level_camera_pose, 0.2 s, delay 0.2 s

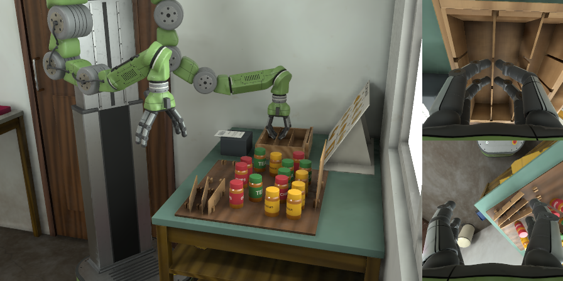R -166 481 1403, 0 100 0, 80 0 60, 126, tips 18 -74 147, 18 74 147, -18 74 147, -18 -74 147. L 273 650 1886, -1 100 1, 96 1 -27, 6, tips 18 12 146, 18 -11 147, -18 -11 146, -18 11 146. Base. Camera 1502, -1 33 94, 100 2 0
R458620601500600500580500560126t500500500i500500500m500500500r500500500 L568662721499600501596501473006t500500500i500500500m500500500r500500500 B500500500

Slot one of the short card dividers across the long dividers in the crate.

R456620599500600500580500560126 L568659721499600501596501473012t500502500i500497500m500497500r500503500
